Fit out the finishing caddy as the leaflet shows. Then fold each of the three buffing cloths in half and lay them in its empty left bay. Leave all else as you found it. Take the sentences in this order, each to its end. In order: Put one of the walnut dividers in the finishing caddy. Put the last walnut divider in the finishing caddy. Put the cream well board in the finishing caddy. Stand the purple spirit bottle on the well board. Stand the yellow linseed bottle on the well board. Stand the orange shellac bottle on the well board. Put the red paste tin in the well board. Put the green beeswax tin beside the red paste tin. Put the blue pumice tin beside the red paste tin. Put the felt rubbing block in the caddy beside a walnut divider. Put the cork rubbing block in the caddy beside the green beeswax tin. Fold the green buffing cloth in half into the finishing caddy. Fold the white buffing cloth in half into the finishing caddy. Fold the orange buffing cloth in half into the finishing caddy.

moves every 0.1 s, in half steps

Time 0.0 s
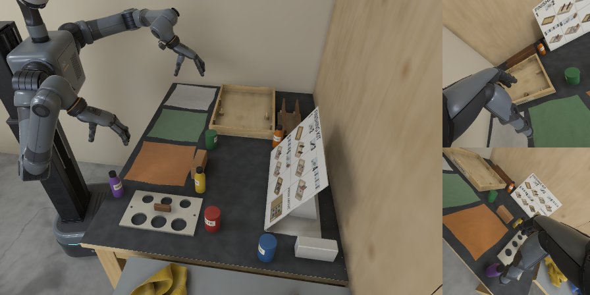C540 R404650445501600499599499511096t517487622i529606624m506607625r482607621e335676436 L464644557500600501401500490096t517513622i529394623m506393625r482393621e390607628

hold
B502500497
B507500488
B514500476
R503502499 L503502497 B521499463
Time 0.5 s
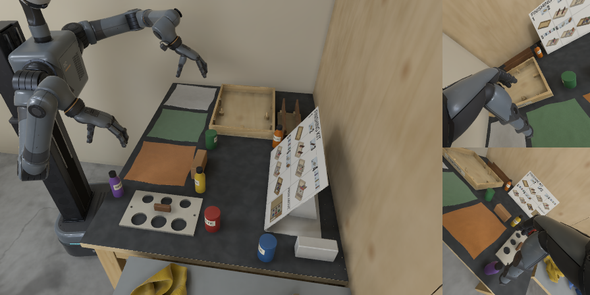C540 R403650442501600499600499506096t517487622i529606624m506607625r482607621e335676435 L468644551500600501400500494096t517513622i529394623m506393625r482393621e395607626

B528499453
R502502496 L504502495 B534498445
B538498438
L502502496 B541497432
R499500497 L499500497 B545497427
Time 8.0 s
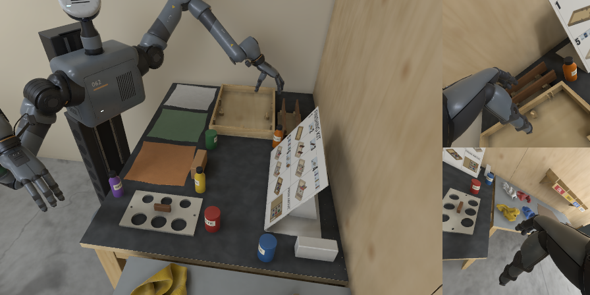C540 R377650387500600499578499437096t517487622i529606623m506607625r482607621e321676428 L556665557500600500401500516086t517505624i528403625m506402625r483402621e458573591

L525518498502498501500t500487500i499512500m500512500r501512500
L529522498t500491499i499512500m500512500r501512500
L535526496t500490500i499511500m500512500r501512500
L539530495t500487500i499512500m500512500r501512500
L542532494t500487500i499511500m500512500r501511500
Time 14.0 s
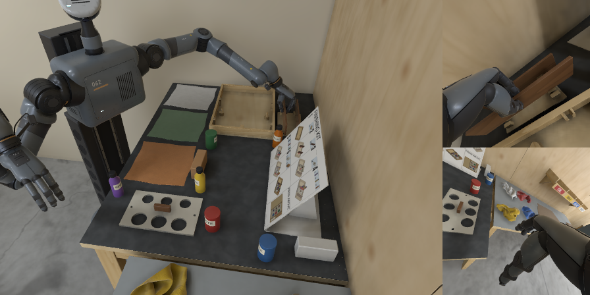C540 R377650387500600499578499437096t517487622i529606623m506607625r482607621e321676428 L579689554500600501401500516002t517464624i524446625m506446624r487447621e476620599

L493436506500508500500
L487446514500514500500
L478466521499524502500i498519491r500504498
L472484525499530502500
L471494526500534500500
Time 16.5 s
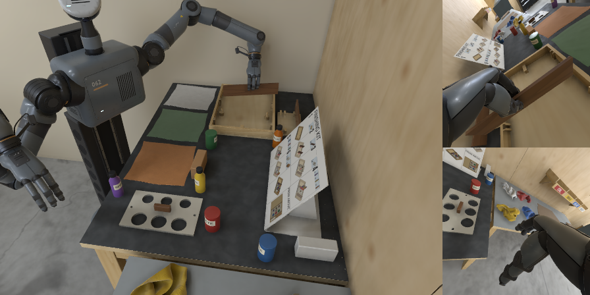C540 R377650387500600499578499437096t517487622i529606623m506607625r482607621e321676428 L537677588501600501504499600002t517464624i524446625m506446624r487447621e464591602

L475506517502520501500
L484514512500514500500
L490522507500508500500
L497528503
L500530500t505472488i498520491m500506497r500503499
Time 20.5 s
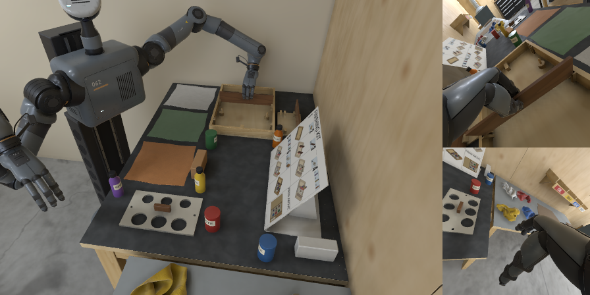C540 R377650387500600499578499437096t517487622i529606623m506607625r482607621e321676428 L533692591497600505520496598002t517464624i524446625m506446624r487447621e470599601

L500510500
L500510500
L500508500
L500508500
L500508500
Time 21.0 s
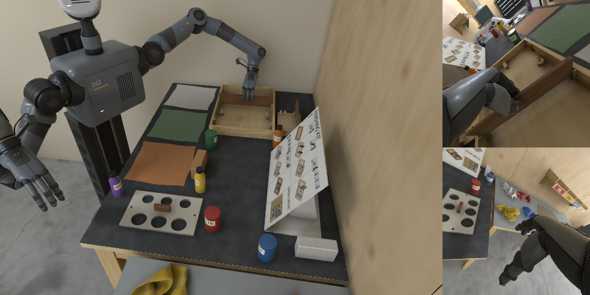C540 R377650387500600499578499437096t517487622i529606623m506607625r482607621e321676428 L533695591497600505520496598002t517464624i524446625m506446624r487447621e471600600

L498510499
L498510499
L500510500497500501500
L500508500
L501508498500500500500
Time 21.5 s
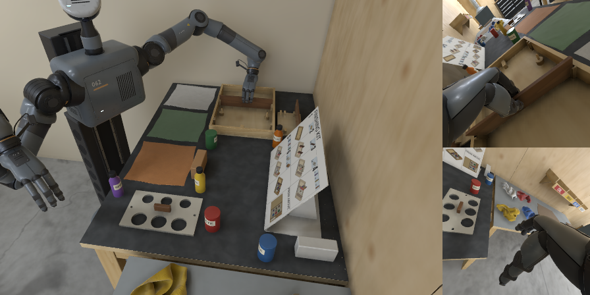C540 R377650387500600499578499437096t517487622i529606623m506607625r482607621e321676428 L533698591497600504520497598002t517464624i524446625m506446624r487447621e472602600

L501508498
L498506499
L500498500t503473488i498522489r500503499 B500500500
hold
hold
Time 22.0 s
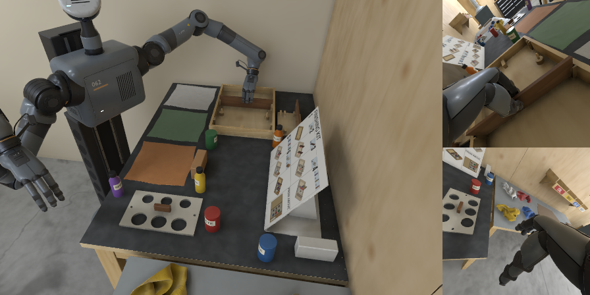C540 R377650387500600499578499437096t517487622i529606623m506607625r482607621e321676428 L533698591497600504520497598002t517465624i524446625m506446624r487447621e472602600

hold
hold
hold
Lt502484495i499512495m500503499r500502499
L498500499t500499500i500501500m500501500r500501500
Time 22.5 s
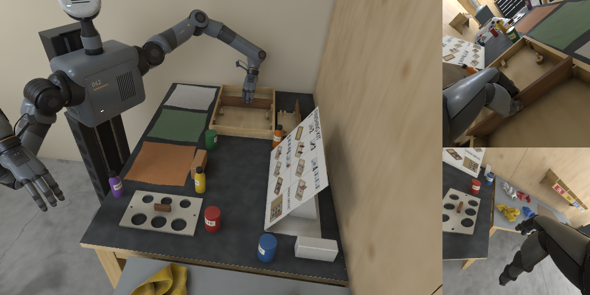C540 R377650387500600499578499437096t517487622i529606623m506607625r482607621e321676428 L533698591497600504520497598003t517465624i524446625m506446625r487447621e472602600

L498500499t500501500i500499500m500499500r500499500
Lt500501500i500499500m500498500r500498500
Lt500501499i500498499m500497499r500497500
Lt500502500i500498500m500497500r500497500
Lt500507499i501489500m500492500r499492500
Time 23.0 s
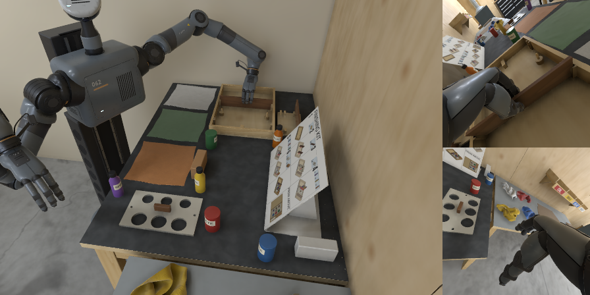C540 R377650387500600499578499437096t517487622i529606623m506607625r482607621e321676428 L533699591497600504520497598010t517468624i524443625m506442624r487443621e472602600

Lt500512500i501486500m500488501r499487500
Lt500512500i501486499m500488500r499489500
Lt500506500m500490500r499491500
Lr499494500
hold
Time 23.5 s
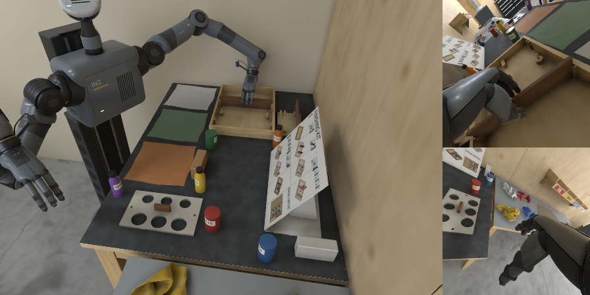C540 R377650387500600499578499437096t517487622i529606623m506607625r482607621e321676428 L533699591497600504520497598036t517480623i526428625m506428625r485429621e472602600

hold
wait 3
L500490500
L500478500
L500464500
L500452500
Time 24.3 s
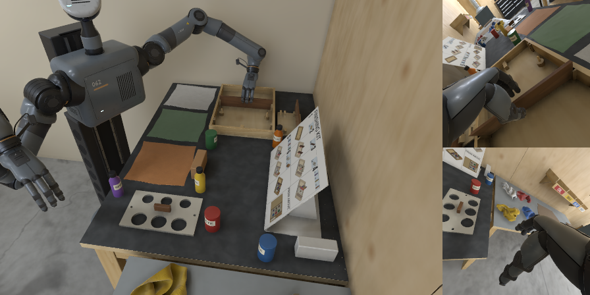C540 R377650387500600499578499437096t517487622i529606623m506607625r482607621e321676428 L533694591497600504520497598036t517480623i526427625m506427625r485427621e471600601

L503442499500498500500
L506438496500494500500
L517448490500488500500
L528464482500480500500
L539482476498472499500
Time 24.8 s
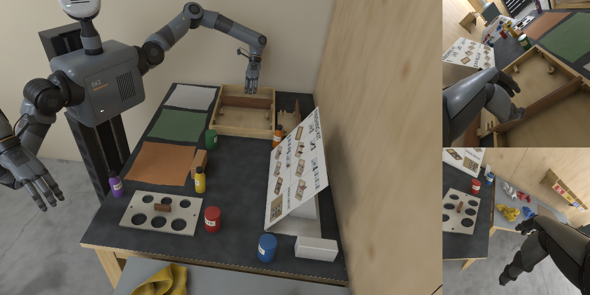C540 R377650387500600499578499437096t517487622i529606623m506607625r482607621e321676428 L537680589497600504511496599036t517480623i526427625m506427625r485427621e467594601

L545494472498466499500
L547498468500466500500
L546500470501466498500
L546498470499466497500
L546498470499466497500
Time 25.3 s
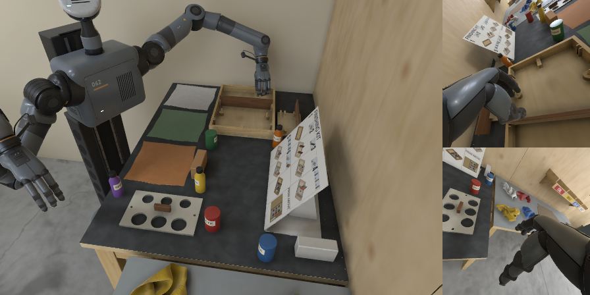C540 R377650387500600499578499437096t517487622i529606623m506607625r482607621e321676428 L549679581497600502479497598036t517480623i526427625m506427625r485427621e469597600

L548500471499464497500
L549498469501464498500
L546498470501466498500
L544500469501466498500
L546500470501466498500
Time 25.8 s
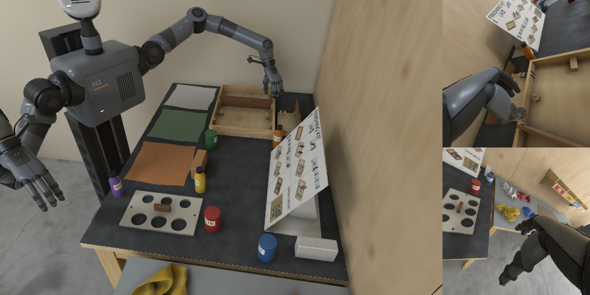C540 R377650387500600499578499437096t517487622i529606623m506607625r482607621e321676428 L561679574497600502451497587036t517480623i526427625m506427625r485427621e472599599

L546500470499466497500
L546498470499466497500
L546498470501466498500
L546498470501466498500
L546500470501464498500
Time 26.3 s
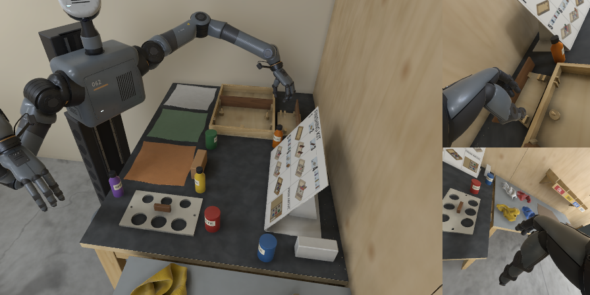C540 R377650387500600499578499437096t517487622i529606623m506607625r482607621e321676428 L575679565498600501424498565036t517480623i526427625m506427625r485427621e476604597

L546500470501464498500
L546500470501464498500
L548500471499466497500
L545500472499466497500
L543500473501468498500
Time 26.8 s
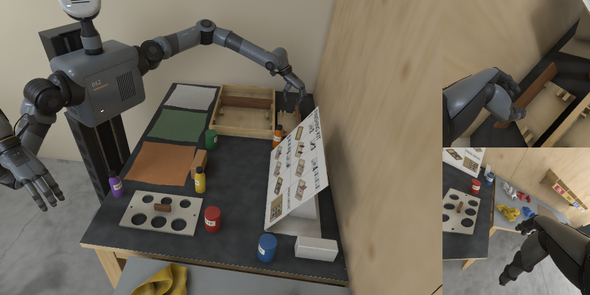C540 R377650387500600499578499437096t517487622i529606623m506607625r482607621e321676428 L588679557499600500407499537036t517480623i526427625m506427625r485427621e483610591

L540500474501470498500
L532508481501476498500
L524516486501482498500
L515526491501488498500
L507536494501494498500
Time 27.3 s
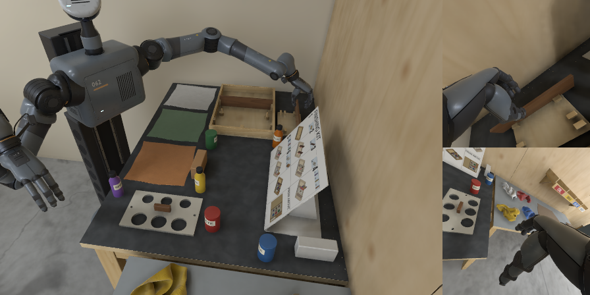C540 R377650387500600499578499437096t517487622i529606623m506607625r482607621e321676428 L596682552500600501401500517036t517480623i526427625m506427625r485427621e488617584

L503538499
Re500500500 L500534500e504508491
L499524502
L500516500500500500500
hold
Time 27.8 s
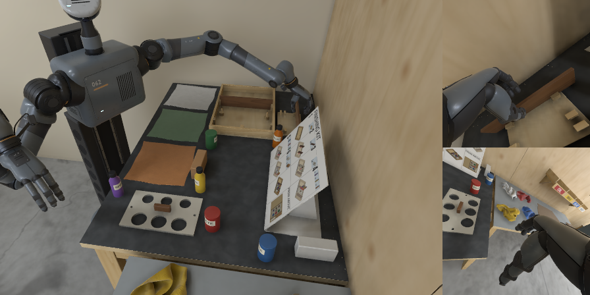C540 R377650387500600499578499437096t517487622i529606623m506607625r482607621e321676428 L596690552501600501401500516036t517480623i526427625m506427625r485427621e489619582

hold
L500500500
hold
L500502500
L501510503500502500500
L501520503500504500500
L501528503
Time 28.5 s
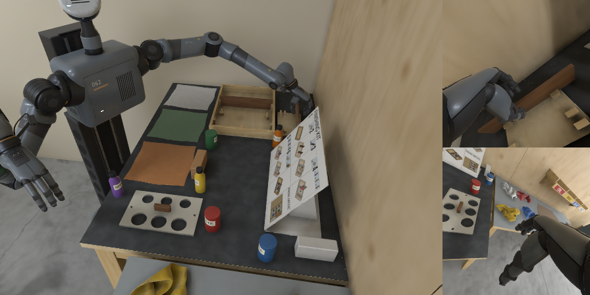C540 R377650387500600499578499437096t517487622i529606623m506607625r482607621e321676428 L597692552500600501402500517036t517480623i526427625m506427625r485427621e489621581

L502530501498502499500
L500526500
L500518500
L500508500
hold
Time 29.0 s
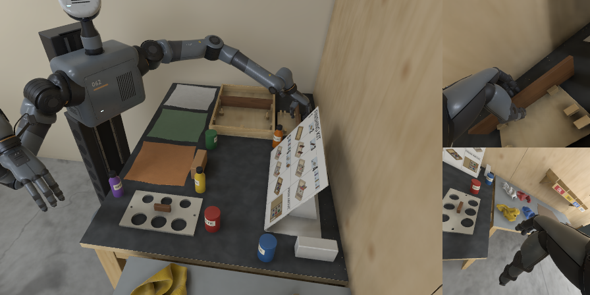C540 R377650387500600499578499437096t517487622i529606623m506607625r482607621e321676428 L597698552501600500402501519036t517480623i526427625m506427625r485427621e490624580

L500500500
hold
Lt500497500i500502500m500503500r500503500
Lt500495500i500504500m500505500r500505500
Lt500495500i500504500m500505500r500505500
Lt500496500i500504500m500505500r500505500
Lt500496500i500504500m500505500r500505500
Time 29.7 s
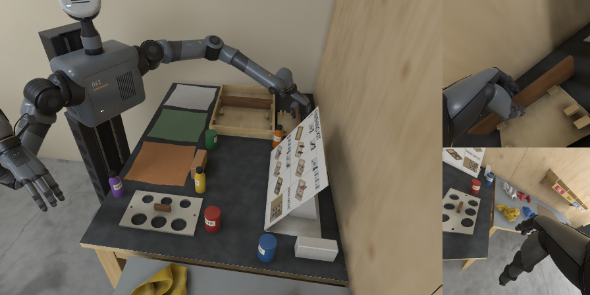C540 R377650387500600499578499437096t517487622i529606623m506607625r482607621e321676428 L597698552501600500402501519025t517474623i525432625m506433625r486433621e490624580

Li500504500m500505500r500505500
Lt500497500i500504500m500505500r500505500
Lt500496500i500504500m500505500r500506500
Lt500496500i500504500m500505500r500506500
Lt500496500i500505500m500505500r501506500
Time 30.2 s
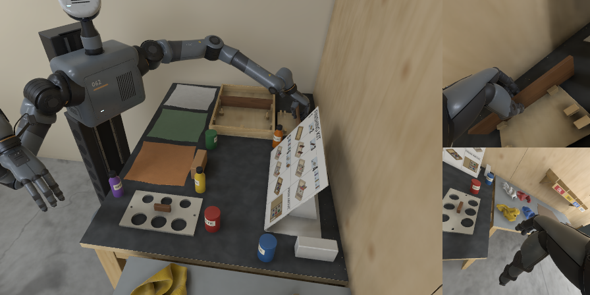C540 R377650387500600499578499437096t517487622i529606623m506607625r482607621e321676428 L597698552501600500402501519013t517469623i525438625m506441625r486442621e490624580

Lt500496500i500505500m500505500r501506500
Lt500496500i500505500m500505500r501506500
Lt500496500i500505500m500505500
Lt500501500i500505500m500502500r500501499
Li500505500m500500499
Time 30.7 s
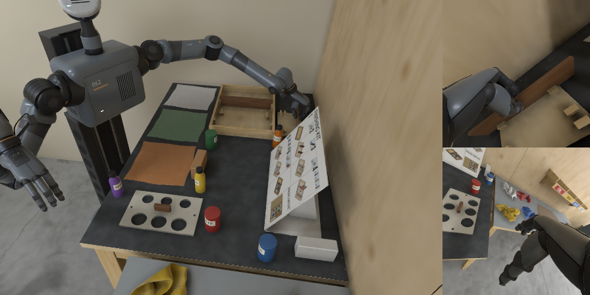C540 R377650387500600499578499437096t517487622i529606623m506607625r482607621e321676428 L597698552501600500402501519006t517467624i524444625m506446625r487447622e490624580

Lt500492498i500503499m500503499r500502499
Lt502479493i499507496m500506497r500502499
Lt503470488i499512494m500508496r500503499
Lt504470487i499514493m500509495r500505498
Lt504472488
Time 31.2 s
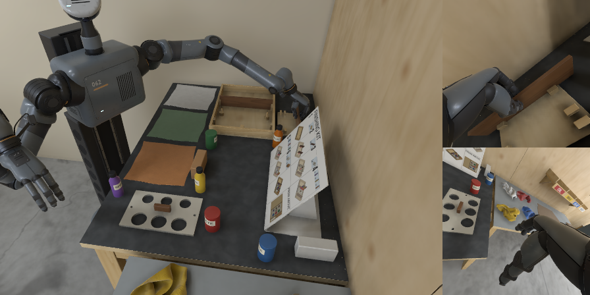C540 R377650387500600499578499437096t517487622i529606623m506607625r482607621e321676428 L597698552501600500402501519002t517464623i524446624m506446625r487447621e490624580

hold
hold
L499490502
L499480502
L500466500
L498452499
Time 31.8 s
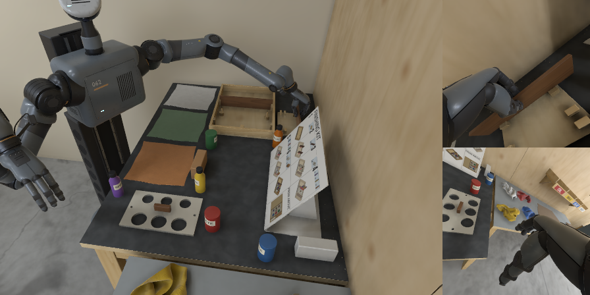C540 R377650387500600499578499437096t517487622i529606623m506607625r482607621e321676428 L597696552501600500402500519002t517465623i524446624m506446625r487447621e489622581

L498438499
L497430501
L493426501499504502500
L486430502499508502500
L467450505500516500500
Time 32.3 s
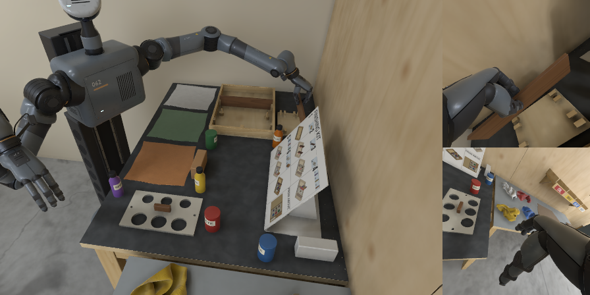C540 R377650387500600499578499437096t517487622i529606623m506607625r482607621e321676428 L596679552500600500402500521002t517464623i524445624m506446624r487448621e487614585

L450472509500526500500
L440488513500532500500
L436494511500532500500
L434498510499534502500
L432498509499534502500
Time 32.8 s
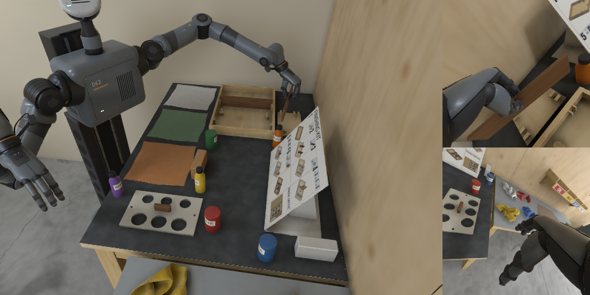C540 R377650387500600499578499437096t517487622i529606623m506607625r482607621e321676428 L579673555501600500412500548002t517464623i524445624m506446624r487448621e477603596

L432498509500534500500
L434498510500534500500
L438500506499536502500
L444500499501536503500
L449502491501534503500
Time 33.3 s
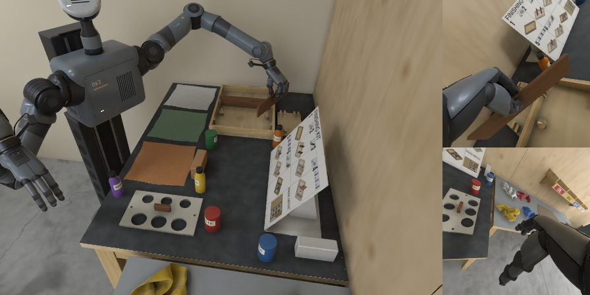C540 R377650387500600499578499437096t517487622i529606623m506607625r482607621e321676428 L564672556501600500429500571002t517464623i524445624m506446624r487448621e468594600

L453502488499534502500
L454502486499534502500
L456502487501534503500
L456502487501534503500
L454502484499534502500
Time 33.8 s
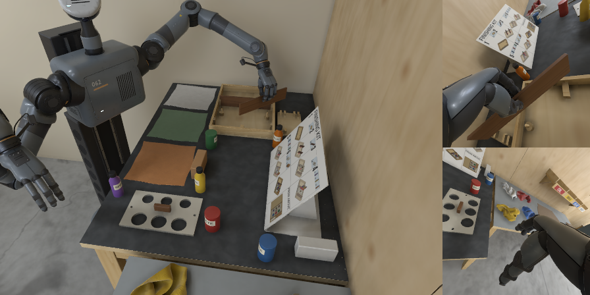C540 R377650387500600499578499437096t517487622i529606623m506607625r482607621e321676428 L551673553499600501456499590002t517464623i524445624m506446624r487448621e465592601

L454502484499534502500
L456502487501534503500
L456502487501534503500
L456502485501534503500
L456502485501532503500
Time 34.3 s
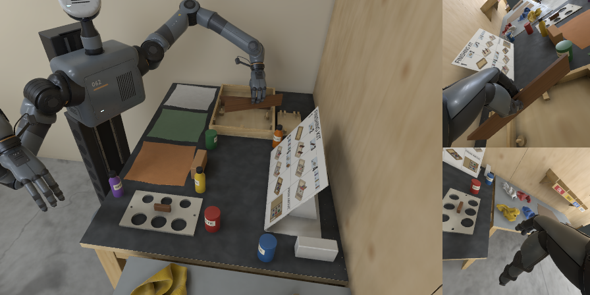C540 R377650387500600499578499437096t517487622i529606623m506607625r482607621e321676428 L538674548498600502489498599002t517464623i524445624m506446624r487448621e464591602

L456502485499532502500
L460502487499530502500
L464504488499526502500
L473510492500520500500
L479518493502516501500
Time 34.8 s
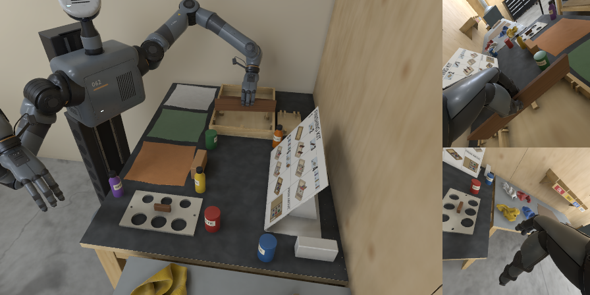C540 R377650387500600499578499437096t517487622i529606623m506607625r482607621e321676428 L528675545498600502515498599002t517464623i524445624m506446624r487448621e464591602

L487528494501510503500
L495534498
L500534500
L500530500t503474489m500510495r500504498
L499522502
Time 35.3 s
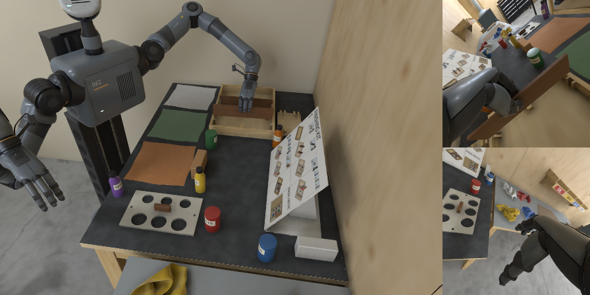C540 R377650387500600499578499437096t517487622i529606623m506607625r482607621e321676428 L526684544497600502520498598002t517464623i524445624m506446624r487448621e467594601

L499514502
L500508500
hold
hold
hold
L500498500499502497500
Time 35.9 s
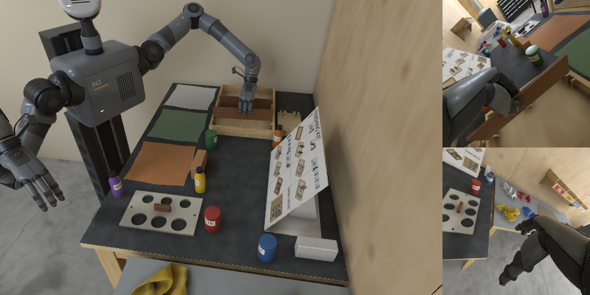C540 R377650387500600499578499437096t517487622i529606623m506607625r482607621e321676428 L526686544497600502520498598002t517464623i524445624m506447624r487449620e468595601

L500500500499504497500
L500504500500504500500
L500504500500506500500
L500504500498506499500
L502504501499506497500
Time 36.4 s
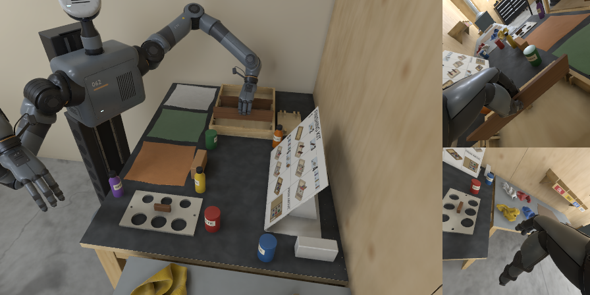C540 R377650387500600499578499437096t517487622i529606623m506607625r482607621e321676428 L526687544498600502524499597002t517464623i524445624m506447624r487449620e469595600

L500504500499506497500
L501504498498504499500
hold
L500502500500502500500
hold
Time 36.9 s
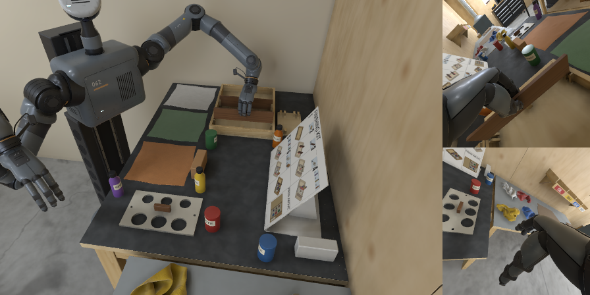C540 R377650387500600499578499437096t517487622i529606623m506607625r482607621e321676428 L526688544499600501527499596002t517464623i524445624m506447624r487449620e469596600

hold
hold
hold
L497502501
L497504501502500501500
L498506499
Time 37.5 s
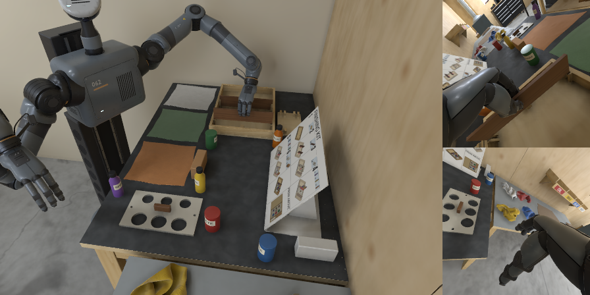C540 R377650387500600499578499437096t517487622i529606623m506607625r482607621e321676428 L526689544499600502528499596002t517464623i524445624m506447624r487449620e469596600

L500508500
L499508502
L500508500
L498506499
L498504499
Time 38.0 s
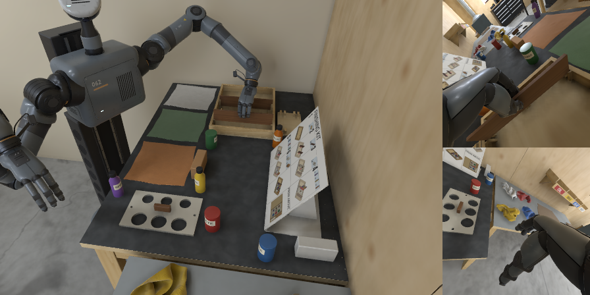C540 R377650387500600499578499437096t517487622i529606623m506607625r482607621e321676428 L526691544499600502528499596002t517464623i524445624m506447624r487449620e470597600

hold
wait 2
L499502502
L499506502
L500508500
L500510500
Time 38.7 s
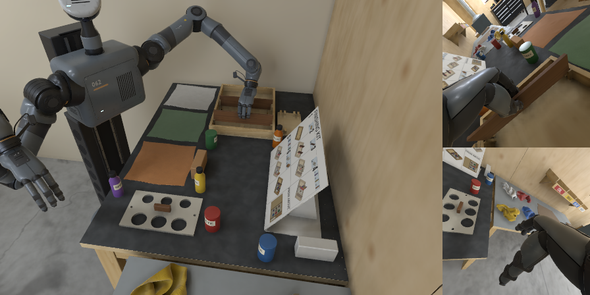C540 R377650387500600499578499437096t517487622i529606623m506607625r482607621e321676428 L526692544499600502528499596002t517464623i524445624m506447624r487449620e471598600

L500510500
L499510502
L499510502
L500510500
L500510500
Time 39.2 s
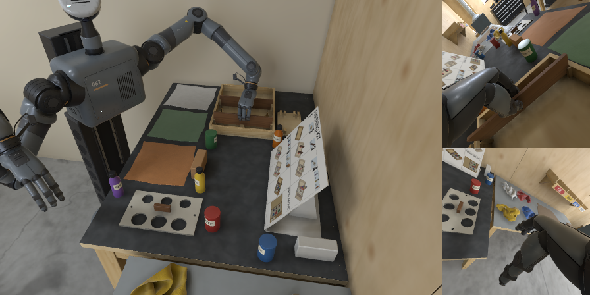C540 R377650387500600499578499437096t517487622i529606623m506607625r482607621e321676428 L526695544499600502528499596002t517464623i524445624m506447624r487449620e472599599

L498510499
L498510499
L500510500
L499508502
L497508501
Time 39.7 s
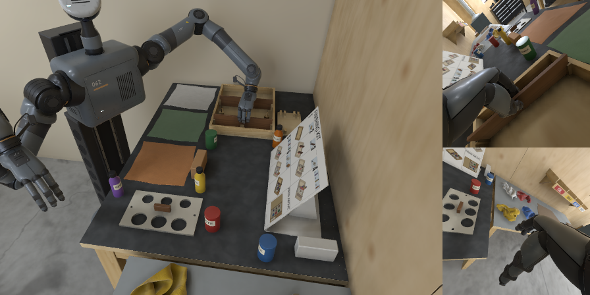C540 R377650387500600499578499437096t517487622i529606623m506607625r482607621e321676428 L526698544498600502528499596002t517464623i524445624m506447624r487449620e473600599

L500510500501500498500
L500510500
L500500500500500500500
hold
L500500500
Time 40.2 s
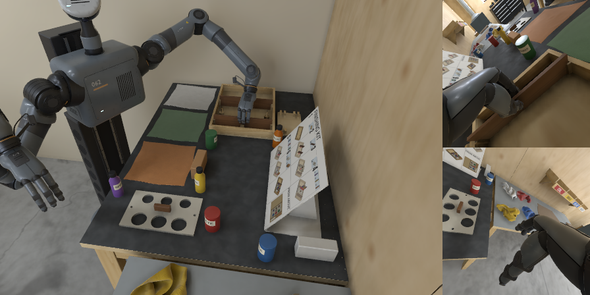C540 R377650387500600499578499437096t517487622i529606623m506607625r482607621e321676428 L526698544499600502528498596002t517464623i524445624m506447624r487449620e473601599

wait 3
Lt501481493i499510496m500507496r500502499
Lt500494499i500503499m500502499r500501500
Lt500501500i500499500m500499500r500499500
Lt500501500i500499500m500499500r500498500
Lt500501500i500498500m500498500r500498500
Lt500502500i500498500m500498500r500497500
